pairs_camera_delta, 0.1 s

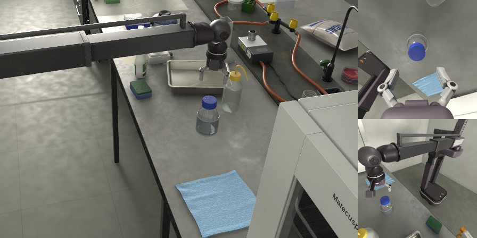R 118 -131 1557, -6 78 62, 98 17 -12, 70. Camera 1979, 6 -78 -62

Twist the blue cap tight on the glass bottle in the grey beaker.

done
